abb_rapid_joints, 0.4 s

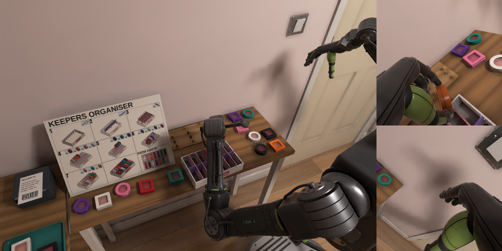R joints 72 65 -33 114 -107 102 -144, 450 -333 1077, 0 0 -100, 100 0 0, 96, tips 15 -12 123, 21 106 124, 4 106 125, -13 107 122, -28 104 102. L joints 33 24 -18 110 50 -83 7, 507 112 890, 3 -28 -96, -85 50 -17, 30, tips 15 -15 124, 15 -75 125, 7 -45 63, -10 -42 56, -22 -42 51. Torso joints 355. Base. Camera -24 613 1621, 61 -39 -69, -54 -84 -1
T_ROB_R: MoveAbsJ [71.5,64.7,-32.8,113.8,-107.4,102.1,-143.8], vmax, fine, tool0;
T_ROB_R: g_MoveTo 96.0;
T_ROB_R: Set_thumb [14.9,-11.9,123.1];
T_ROB_R: Set_index [21.1,105.6,124.2];
T_ROB_R: Set_middle [3.9,106.2,125.3];
T_ROB_R: Set_ring [-12.6,106.7,121.6];
T_ROB_R: Set_little [-28.2,104.3,102.2];
T_ROB_L: MoveAbsJ [33.0,24.3,-17.8,109.7,50.3,-82.6,7.3], vmax, fine, tool0;
T_ROB_L: g_MoveTo 29.9;
T_ROB_L: Set_thumb [14.8,-14.8,124.3];
T_ROB_L: Set_index [14.8,-74.7,125.4];
T_ROB_L: Set_middle [6.5,-44.7,63.1];
T_ROB_L: Set_ring [-10.4,-42.5,55.6];
T_ROB_L: Set_little [-21.9,-41.6,50.7];
Set_torso [355.1];
Set_base [0.0,0.0,0.0];

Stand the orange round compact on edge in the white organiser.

T_ROB_L: MoveAbsJ [32.5,27.9,-8.8,106.3,58.1,-88.5,16.3], vmax, fine, tool0;
T_ROB_L: g_MoveTo 15.3;
T_ROB_L: Set_thumb [16.0,-27.1,122.6];
T_ROB_L: Set_index [16.0,-62.5,123.4];
T_ROB_L: Set_ring [-10.7,-42.8,55.3];
T_ROB_L: Set_little [-21.5,-41.6,50.6];
Set_base [0.0,-0.1,0.0];
